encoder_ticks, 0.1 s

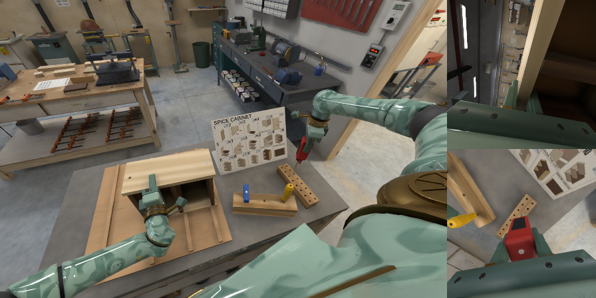R joints 54 79 -73 71 113 -83 -28, 366 -612 1116, 0 0 -100, 69 -72 0, 42. L joints 50 12 -105 79 -21 -88 52, 519 -1 1115, 99 -17 -1, -1 1 -100, 16. Torso joints 587. Base. Head -30 45. Camera 87 -42 1627, 61 -35 -71, -50 -87 0
2667,2942,1216,2859,3334,1104,1728,42,2618,2186,855,2951,1814,1051,2640,16,587,0,0,2048,1706,2560

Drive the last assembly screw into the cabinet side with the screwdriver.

2656,2936,1217,2823,3337,1115,1698,1,2616,2186,857,2951,1810,1047,2645,0,587,0,0,2048,1708,2560
